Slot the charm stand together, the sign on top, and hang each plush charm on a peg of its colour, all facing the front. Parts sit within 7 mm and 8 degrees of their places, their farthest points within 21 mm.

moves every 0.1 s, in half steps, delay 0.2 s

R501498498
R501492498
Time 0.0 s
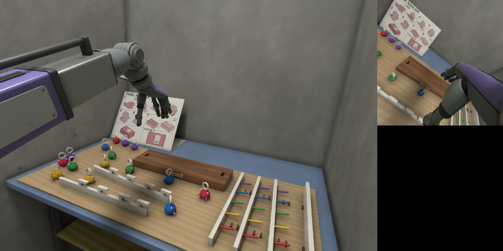C518 R469556435500600500550500587093t515490622i521603619m504605623r487605619l472601598e448512387

R501480498e500480500
R501464496e501464498
R501450496e503452499
R501444498e500446500
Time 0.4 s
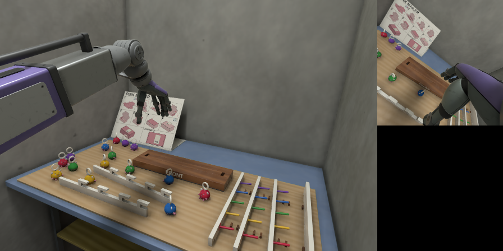C518 R469553435500600500550500587093t515490622i521603619m504605623r487605619l472601598e448511387

R501440498e501446503
R501450498e500452500
R501460496e500462500
R501468496e501468498
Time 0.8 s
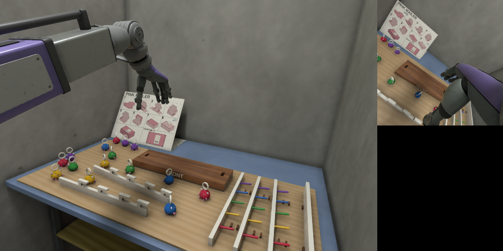C518 R469542435500600500550500587093t515490622i521603619m504605623r487605619l472601598e448499387

R501480498e500480500
hold
hold
hold
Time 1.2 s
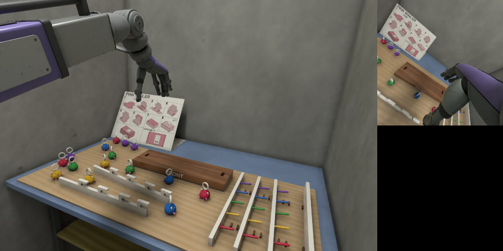C518 R469536435500600500550500587093t515490622i521603619m504605623r487605619l472601598e448493387

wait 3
Ri501500500r500490503l500497501
Ri502500500m501500500r500466500l501481506
Rm502500500r502438482l505453501
Ri502500500m502500500r503441465l509439479
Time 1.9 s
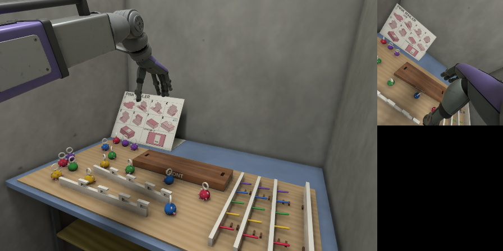C518 R469537435500600500550500587093t515490622i522603619m504605623r487600621l472600599e448493387

Rr504460459l509451470
Rl507475472
Rl503493485
Rt500501500m500499500r501499495l502498493
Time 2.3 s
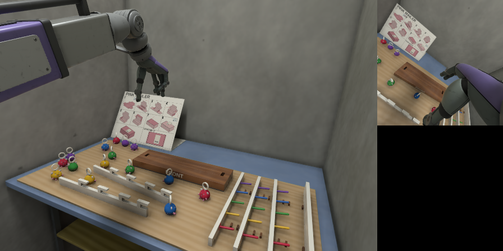C518 R469536435500600500550500587093t515490622i524603619m506605623r490536592l479539587e448493387

R499508497502500501500t500504500i500497501m500496500
R494524498503500503500t500508500i500494502m500492500r500500498
R490548499504502508500t500510500i500491503m500490500
R487568500505502510500t500511500i500492502m500489500
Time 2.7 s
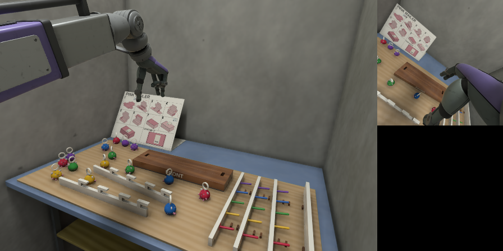C518 R469537435500600500550500587093t515491622i524603619m506604623r492532579l481532571e448494387

R482586502507502511500t500511500i500491502m500489500
R480594502509502512500t500511500i500491501m500489500
R480598502508502513500t500510500i500489501m500489500
R480598502508502513500t500507500i500489500m500489500
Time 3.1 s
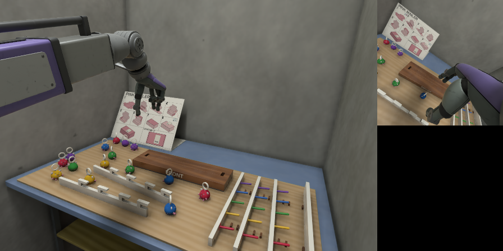C518 R465554436492600504551500586070t515505622i524591622m506589623r491532578l482532571e447510385

R480598502508502513500t500506500i500489500m500488500
R480598502510502514500t500505500i500489500m500488500
R480596502510502514500t500505500i500489500m500495500
R480600502508502513500t500506500i500495500m500495500
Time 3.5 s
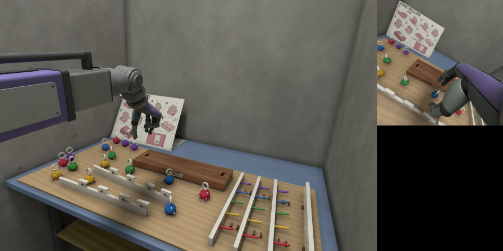C518 R460575437483598510552500585047t515515622i524578623m506575623r491532578l482532571e447529383

R480598503508502513500t500507500i500495500
R480598503509500512500t500508500i500498500
R480590503507500511500t500505499i499494500m500495499
R482578504506502508500t500500499i500499500m500499500
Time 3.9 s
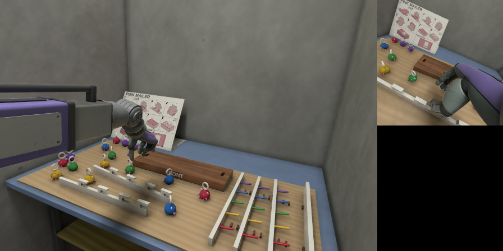C518 R455597438473595517553500585032t515522622i524569623m506569623r491532578l482532571e446549382

R484562503t500502500
R488544504501500503500i500502500
R492522504
R498508499
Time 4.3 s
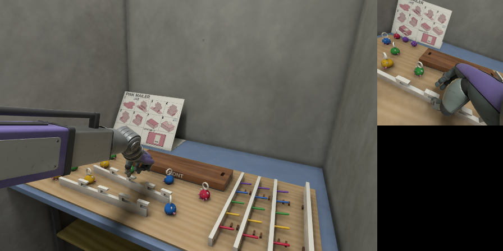C518 R452611439469593520554500584027t515525622i524567623m506567623r491532578l482532571e445559382

hold
hold
hold
hold
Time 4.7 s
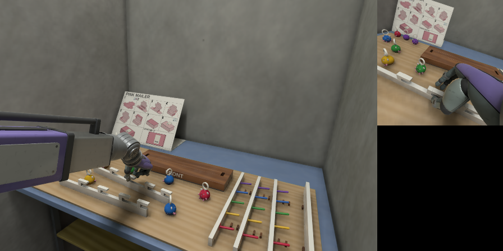C518 R451615440468593520553500585026t516527622i524568623m506568623r491532578l482532571e445562383

hold
R501496498
hold
R501496498
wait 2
R496514501
R490528503
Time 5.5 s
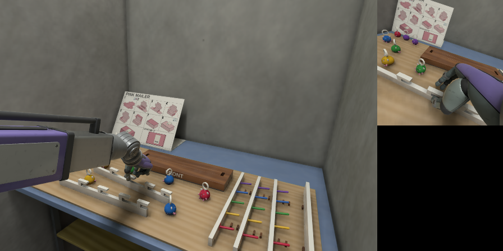C518 R451614440468593520553500585026t516527622i524568623m506568623r491532578l482532571e445562383

R487536506
R490534505501502498500t499502500i500497500m500498500
R493522502t499505500i500494500m500495500
R498508499t500505500
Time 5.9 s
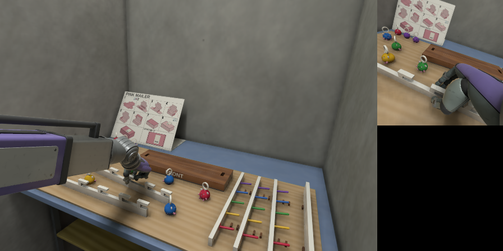C518 R449621441468593520553500585026t515527622i524568623m506568623r491532578l482532571e443568384

Rt500505500i500494499m500495500
Rt500505500i500495499m500495500
Rt500505500i500496499m500495500
Rt500504500i500499500m500495500
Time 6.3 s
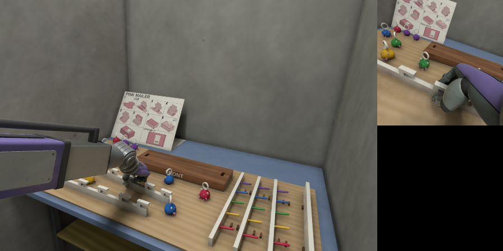C518 R448623441469593520554499584015t515532622i524562623m506563623r491532578l482532571e442569384

Rt500499500i500504501
Rt500505498i500502501m500498499l501500499
Rt501510496i499499500m500496498r500499496l501500497
Rt501513495i499496499m500496497l502499496
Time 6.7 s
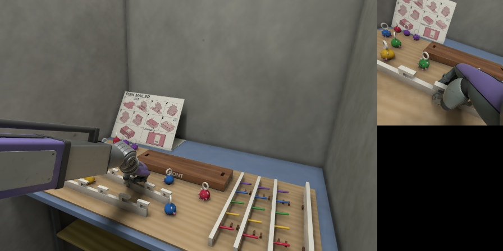C518 R448623441469593520554499584011t515534623i524561623m506558624r491532578l482532571e442569384

Rt501511496i499495499m500493497r500499496
Rm500492497r500499496l502500496
Rt501509497r500499496l502500496
Rr500499496
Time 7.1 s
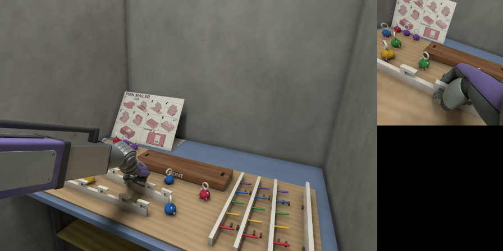C518 R448623441469593520554499584008t515537621i523560622m506559623r491531575l482531567e442569384

Rr500499496l501499496
hold
Rt500510497i500498500r500499496l500500496
Rr500499496
R501496498
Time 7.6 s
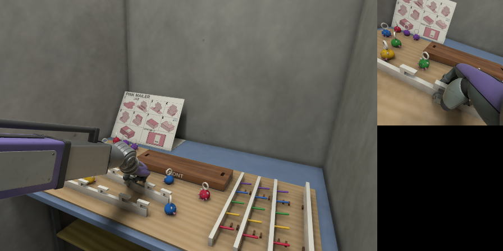C518 R448623441469593520554499584008t515536622i523559622m507558623r492529570l483530561e442569384

R501480498r500500496l501501498
R500458500
R499434502502496494500
R500420506504490489500r500500497
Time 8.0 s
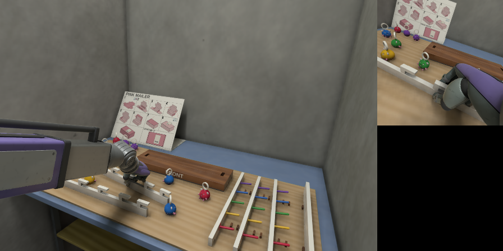C518 R448621441469593520554499584008t515536622i523560622m507558623r492528567l483531558e442568384

R501428515507484481500
R501446522509478474500
R500458523511476470500
R500458523511476470500
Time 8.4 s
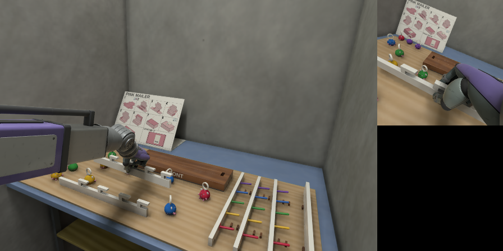C518 R449607443475595521548493587008t515536622i523560622m507558623r492529564l483531556e441556385

R500460523511478470500
R500460523511478470500
R500460523511476470500
R501462526511476470500
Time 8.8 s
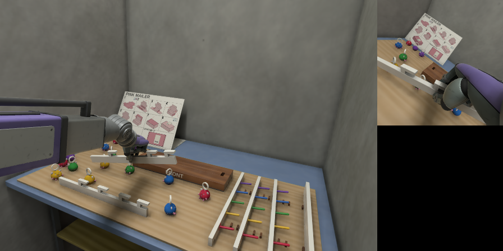C518 R449598450496597525527477593008t515536622i523560622m507558623r492529564l483531556e439551387

R501462526509476469500
R501462528509476469500
R501462528511476470500
R501464526511478470500
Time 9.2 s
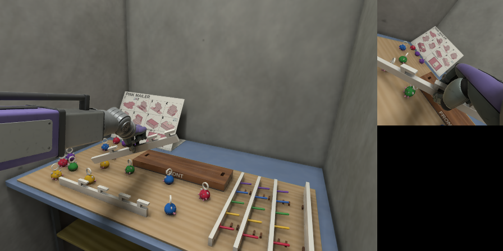C518 R450591455510594531506468595008t515536622i523560622m507558623r492529564l483531556e438548390

R503464527511478470500
R503464529511476470500
R502464530511476470500
R502464530509476469500
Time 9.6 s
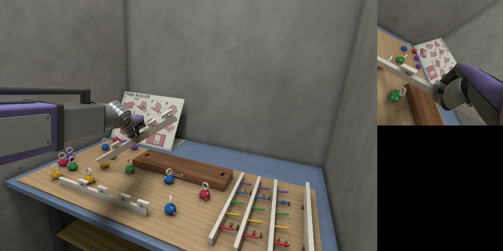C518 R451583462525588540482463591008t515536622i523560622m507558623r492529564l483531556e438545393

R504464531509476469500
R504466531510476472500
R504466531511476470500m499492496
R503466533509476469500
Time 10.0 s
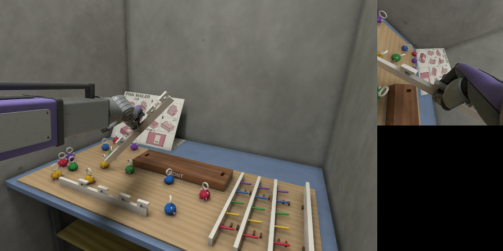C518 R452576469536578551459464584008t516536622i523560622m507558623r492529564l483531556e440542398

R503466533509476469500
R505468534511476470500
R504468536511476470500
R504468537509476469500
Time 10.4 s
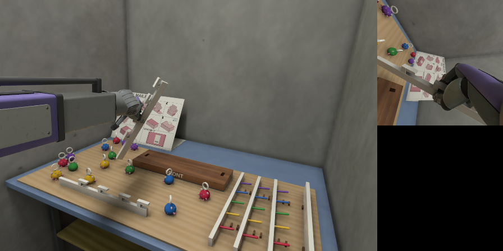C518 R453568478542564564435472571008t516536622i523560622m506557623r492529564l483531556e444538405

R506466538509476469500
R506468538509476469500
R506470538510478472500
R504474536509480474500
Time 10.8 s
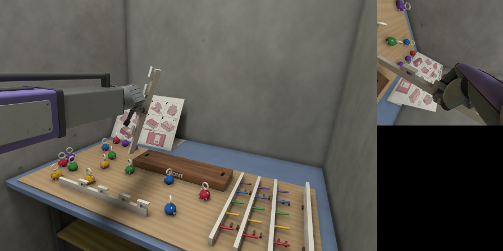C518 R454561487543550575419485556008t516536622i523560622m506557623r492529564l483531556e448535413

R503492527507484479500
R502512518503488484500
R502528507503494492500
R502530501
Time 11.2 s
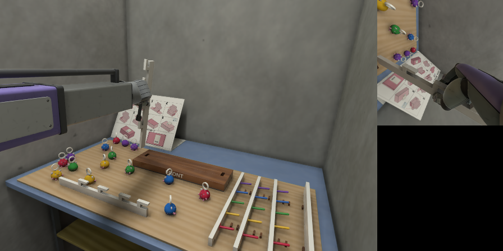C518 R454558495540538583410498544008t516536622i523560622m506557623r492529564l483531556e451535419

R501518496
R501504496t498511496m499494497
hold
hold
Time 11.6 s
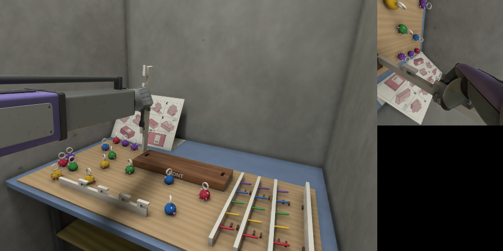C518 R455563496540537584410499543008t516536622i523560622m506557623r492529564l483531556e451539420

hold
R499498497499498497500
R499500497496498494500
R501500498496498494500
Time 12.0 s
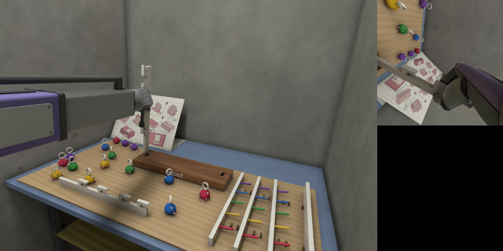C518 R455564496540537584410499543008t515536622i523560622m506558623r492529564l483531556e451539420

R501498498496496494500
R499500497496496494500
R499500497494496494500
R499500497494498494500
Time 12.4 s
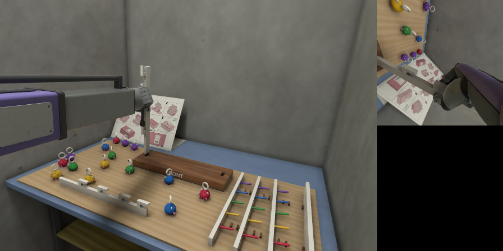C518 R454564496539538584409505541008t515536622i523560622m506558623r492529564l483531556e451538421

R501498498495498496500
R499498497
hold
hold
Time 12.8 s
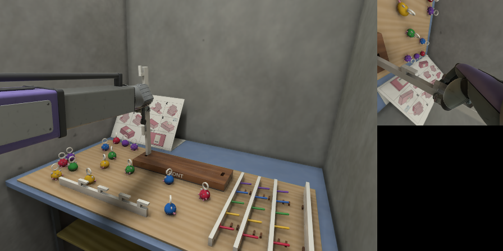C518 R454565496539539583408510539008t515536622i523560622m506558623r492529564l483531556e451537422

hold
hold
R501498496502500501500
R501498498501500503500
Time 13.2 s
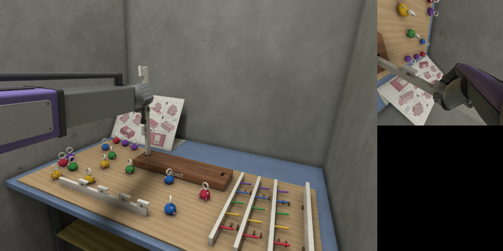C518 R454565496539540583408510539008t515536622i523560622m506558623r492529564l483531556e451537422

R501498498502500505500
hold
R501496496501502503500
hold
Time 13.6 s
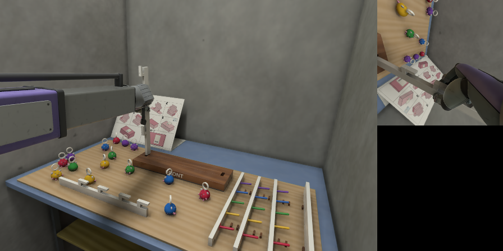C518 R454565496538540583408507539008t515536622i523560622m506558623r492529564l483531556e452538422

hold
hold
hold
R500500494
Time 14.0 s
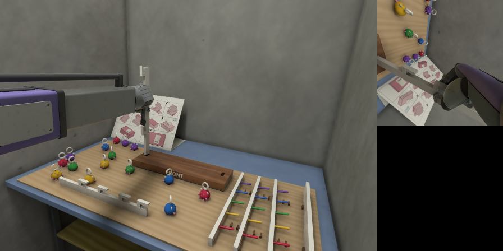C518 R454565496539540583408507540008t515536622i523560622m506558623r492529564l483531556e451538421

R501504492
R500506494
R499504496
hold
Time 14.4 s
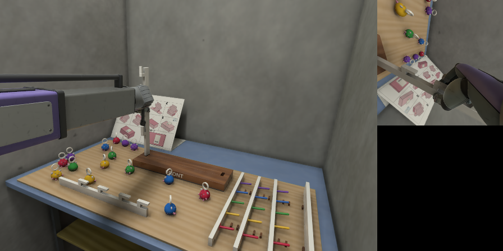C518 R454566496539540583408507539008t515536622i523560622m506558623r492529564l483531556e451539421

R501498496
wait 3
Rt501521491i499492498m500488495r500501500l500500503
Rt504535480i498484495m499481490
Rt506542471i497479492m499476485
R501498498t506542471m498476485r500500498l501500501
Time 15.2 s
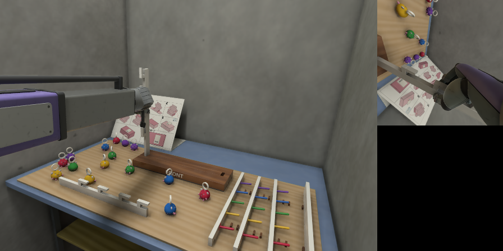C518 R454567495539540583408507539007t515537622i523559622m506558623r492529565l483531557e451539421

R501504498t506543471i494480492m497475485l501500500
R501510496i490481493
R501514496t506544470
R501516498
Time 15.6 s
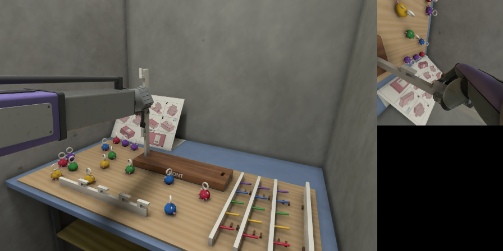C518 R454567496539540583408506540005t515537622i530558622m506557622r492529565l483531558e451540421

R501516498t507544470i491480492
R501516498
R501516496
R503516497
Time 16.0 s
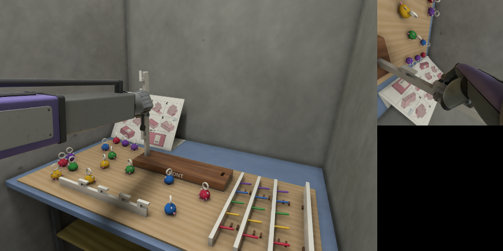C518 R454570496539540583408506540005t515537622i529558622m506557623r492529565l483531557e451542421

R503516499t508544469i489479491
R503514499
R501512498
hold
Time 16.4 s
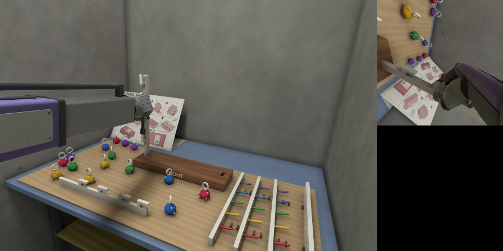C518 R454573496539539583408506540005t514537622i528558622m506556623r492529565l483531557e451546421

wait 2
R503504499t505525488i496489496m499487494r500500499l501500500
R503498499t501500500i501500500m500499500r500501500l501500500
Rt500499500i500501500m500501500r499500500l500500501
R499498496r499500500l500500501
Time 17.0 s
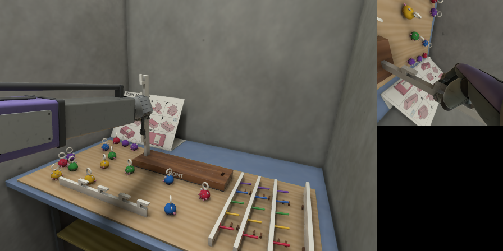C518 R454574495539539583408506540006t513537622i527558622m506557623r492529565l483531557e451546421

R493490483t500501499i499500500m500501499r500500499
R487482466t500500499i500501500m500501499r500500499
R479478446499504504500t500497499i500504501m500505499r501500500
R475482432496508511500t501494499i499508501m500508500r500500505l499501504
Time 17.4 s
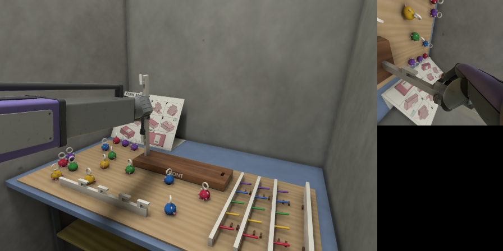C518 R453573493539540583408506540011t513534622i527560622m507559623r492529565l483531557e450544418

R480496438493514521500t501492500i498509501m500510501r499499506l500500508
R486512449491520526500t501495501i497505500r499501509l500501510
R491520459490522528500m500502500r499501504l500500507
R493520459489522530500i499499500r500501503l500501505
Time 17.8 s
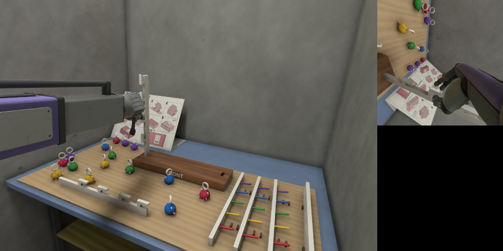C518 R449571482540545580411500545023t514529621i526567623m507566623r492529569l482532561e445542408

R493518459489522530500t501500500r500501503l500500504
R492520457489522530500l500501502
R491520459490522528500l500501502
R493520459490522528500l500501502
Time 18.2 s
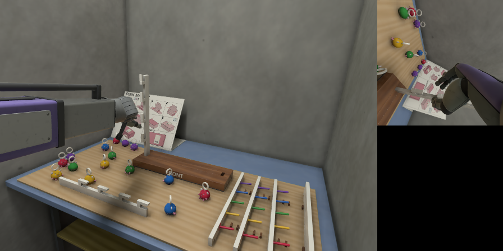C518 R446577472540561568422484561027t515527622i524568623m507568623r492530577l482532569e441544399

R493520459490522528500
R494520458489522530500
R493520459489522530500
R495520460490522528500
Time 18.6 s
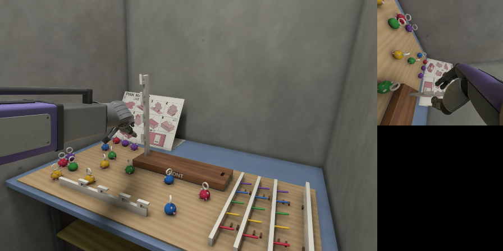C518 R445581465537573558436475572026t515527622i524568623m507568623r492531578l482532570e438546394

R493520459490522528500
R494520458489522530500
R496522458489522530500
R496522458489522530500
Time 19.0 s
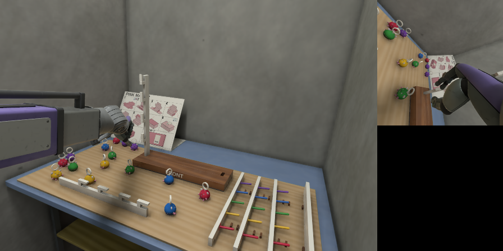C518 R442587455527585546457468585026t515527622i524568623m507568623r492531578l482532570e436548386

R495522460489522530500
R495522460488522528500
R496522458488522528500
R494520458489522530500
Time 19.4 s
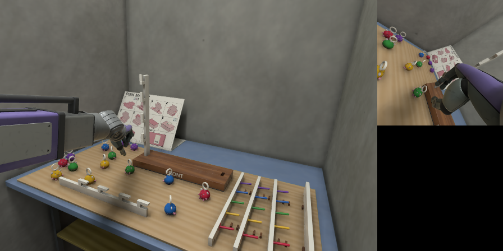C518 R441593446513593536479468592026t515527622i524568623m507568623r492531578l482532570e435550380

R494522458489522530500
R496524458490522528500
R495522460490522528500
R495522460489522530500
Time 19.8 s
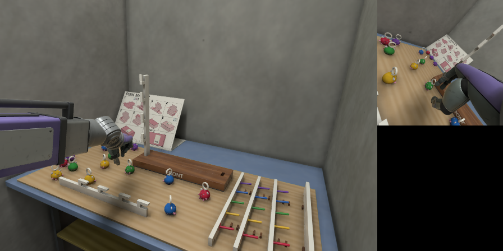C518 R439597438500596528498472596026t515527622i524568623m507568623r492531578l482532570e434551375

R496524458487522530500
R496524456487522530500
R496522458490522528500
R495524460490522528500
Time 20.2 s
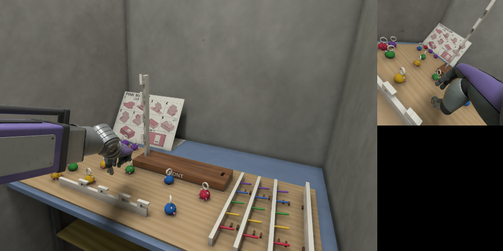C518 R437603429481596521522483596026t515527622i524568623m507568623r492531578l482532570e435554367

R492530461490520528500
R490534467491518525500
R487536483495512515500
R487534495
